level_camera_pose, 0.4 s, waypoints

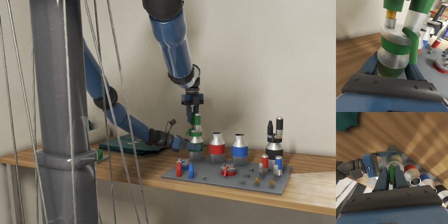R 108 300 1599, 0 100 0, 94 0 33, 22. L 119 422 1583, 94 26 20, 21 -1 -98, 71. Base. Camera 1338, 0 16 99, 100 3 0
R527575650500600500594500533022 L530606646594526520521499402071 B500500500

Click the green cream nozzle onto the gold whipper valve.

R527579650500600500594500533011 L530605646595526520521499402060
